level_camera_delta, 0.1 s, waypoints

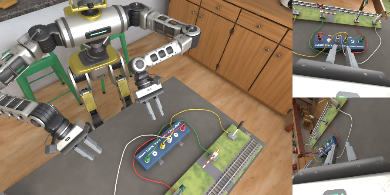R -158 649 276, 68 67 -29, -72 57 -39, 28. L 63 649 439, 40 67 -63, -85 0 -53, 28. Base. Camera 780, 2 78 63, 100 -3 0

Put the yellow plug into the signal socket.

R501499500499500501500 L508474536499500500500 B500500500
